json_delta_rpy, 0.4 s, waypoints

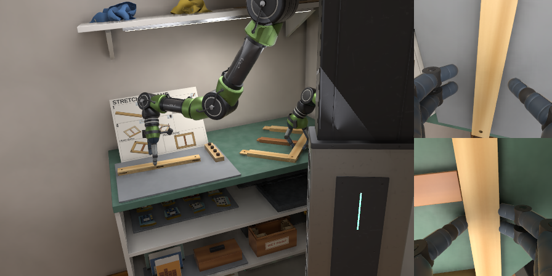R 464 130 20, -2 -7 -100, -27 -96 7, 32, tips 0 -24 145, 12 25 146, -12 25 146. L 252 737 59, 14 15 -98, -89 -41 -19, 59, tips 0 39 145, 12 -38 146, -12 -37 146. Base. Camera -980 188 662, 90 22 -38, 21 -97 -9

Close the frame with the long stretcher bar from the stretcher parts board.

{"right": {"position": {"x": -0.2, "y": -0.3, "z": -1.8}, "rotation": {"roll": -0.1, "pitch": 0.1, "yaw": 0.0}, "grip": 0.14, "thumb": {"thumb_x": 0.0, "thumb_y": 19.7, "thumb_z": -6.8}, "index": {"index_x": 0.0, "index_y": -18.6, "index_z": -6.4}, "middle": {"middle_x": 0.0, "middle_y": -17.2, "middle_z": -5.9}}, "left": {"position": {"x": -10.7, "y": 13.4, "z": -11.4}, "rotation": {"roll": -7.3, "pitch": 4.6, "yaw": -1.0}, "thumb": {"thumb_x": 0.0, "thumb_y": -0.5, "thumb_z": -0.1}, "index": {"index_x": 0.0, "index_y": -0.4, "index_z": -0.2}, "middle": {"middle_x": 0.0, "middle_y": -0.3, "middle_z": 0.0}}, "base": {"forward": -0.1, "left": 0.1, "turn_left": 0.0}}
